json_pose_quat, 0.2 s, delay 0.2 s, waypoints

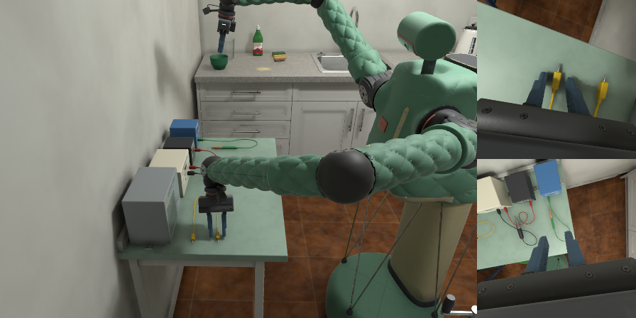R 695 -476 454, 20 -4 -98, -21 -98 0, 28. L 809 167 17, 4 42 -91, 99 -10 0, 31. Camera 886 1072 816, -14 -85 -50, -98 17 -2
{"right": {"position": [0.695, -0.476, 0.454], "rotation": [0.010, 0.989, -0.105, 0.101], "gripper": 0.028}, "left": {"position": [0.809, 0.167, 0.017], "rotation": [0.146, -0.725, -0.654, -0.162], "gripper": 0.031}}

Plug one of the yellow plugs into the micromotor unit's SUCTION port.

{"right": {"position": [0.696, -0.476, 0.454]}, "left": {"position": [0.809, 0.167, 0.015], "rotation": [0.147, -0.722, -0.657, -0.161], "gripper": 0.000}}
